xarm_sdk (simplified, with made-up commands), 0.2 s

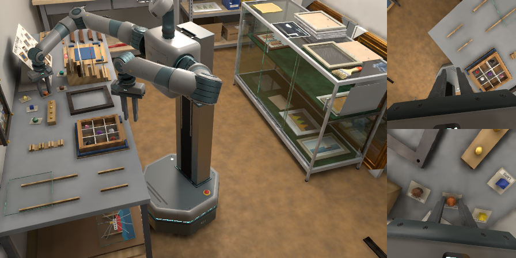R 568 -573 18, 2 -10 -99, 99 17 0, 38. L 436 263 283, 1 0 -100, 64 -77 0, 31. Base. Camera 976 1361 1190, -49 -61 -63, -79 61 2
right.set_servo_cartesian([568.4, -572.9, 18.0, 180.0, 5.9, 99.7])
right.set_gripper_position(255)
left.set_servo_cartesian([436.4, 263.2, 282.8, 179.8, -0.2, 39.8])
left.set_gripper_position(204)
base.move(0.0, 0.0, 0.0)

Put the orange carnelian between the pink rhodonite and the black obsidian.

right.set_servo_cartesian([567.8, -572.3, 18.7, 179.7, 6.2, 99.6])
right.set_gripper_position(2)
left.set_servo_cartesian([436.6, 263.1, 282.8, 179.7, -0.2, 39.8])
base.move(0.0, 0.1, 0.0)
